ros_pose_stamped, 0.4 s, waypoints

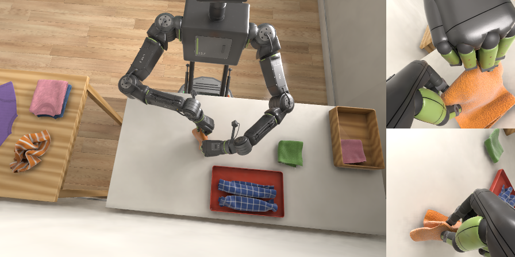R 444 -8 105, 25 -24 -94, -7 96 -26, 0, tips 14 35 125, 16 54 126, 7 45 62, -10 43 56, -22 42 51. L 526 17 86, -3 -27 -96, -12 96 -26, 2, tips 15 -31 125, 16 -52 126, 6 -45 63, -10 -42 57, -22 -41 51. Base. Camera 750 -16 1125, -29 -3 -96, -12 99 0
right_pose: {position: {x: 0.4443, y: -0.0080, z: 0.1047}, orientation: {x: -0.050, y: 0.984, z: -0.126, w: 0.118}}
right_gripper: {position: 0.0001}
right_thumb: {thumb_x: 0.0144, thumb_y: 0.0348, thumb_z: 0.1249}
right_index: {index_x: 0.0161, index_y: 0.0545, index_z: 0.1264}
right_middle: {middle_x: 0.0066, middle_y: 0.0452, middle_z: 0.0624}
right_ring: {ring_x: -0.0099, ring_y: 0.0427, ring_z: 0.0560}
right_little: {little_x: -0.0217, little_y: 0.0417, little_z: 0.0512}
left_pose: {position: {x: 0.5262, y: 0.0173, z: 0.0858}, orientation: {x: 0.055, y: -0.989, z: 0.133, w: 0.024}}
left_gripper: {position: 0.0021}
left_thumb: {thumb_x: 0.0148, thumb_y: -0.0314, thumb_z: 0.1250}
left_index: {index_x: 0.0164, index_y: -0.0523, index_z: 0.1259}
left_middle: {middle_x: 0.0060, middle_y: -0.0448, middle_z: 0.0630}
left_ring: {ring_x: -0.0102, ring_y: -0.0416, ring_z: 0.0565}
left_little: {little_x: -0.0217, little_y: -0.0414, little_z: 0.0512}
base: {forward: 0.0000, left: 0.0000, turn_left: 0.000}

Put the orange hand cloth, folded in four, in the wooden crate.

right_pose: {position: {x: 0.4445, y: -0.0100, z: 0.1050}, orientation: {x: -0.069, y: 0.980, z: -0.144, w: 0.117}}
right_gripper: {position: 0.0000}
right_thumb: {thumb_x: 0.0168, thumb_y: 0.0578, thumb_z: 0.1165}
right_index: {index_x: 0.0212, index_y: 0.0297, index_z: 0.1153}
right_middle: {middle_x: 0.0066, middle_y: 0.0452, middle_z: 0.0623}
right_ring: {ring_x: -0.0101, ring_y: 0.0430, ring_z: 0.0558}
right_little: {little_x: -0.0211, little_y: 0.0410, little_z: 0.0514}
left_pose: {position: {x: 0.5301, y: 0.0028, z: 0.0931}, orientation: {x: 0.048, y: -0.988, z: 0.145, w: 0.011}}
left_gripper: {position: 0.0000}
left_thumb: {thumb_x: 0.0169, thumb_y: -0.0534, thumb_z: 0.1180}
left_index: {index_x: 0.0207, index_y: -0.0314, index_z: 0.1172}
left_middle: {middle_x: 0.0060, middle_y: -0.0450, middle_z: 0.0627}
left_ring: {ring_x: -0.0100, ring_y: -0.0434, ring_z: 0.0556}
left_little: {little_x: -0.0213, little_y: -0.0416, little_z: 0.0511}
base: {forward: 0.0001, left: -0.0001, turn_left: 0.000}
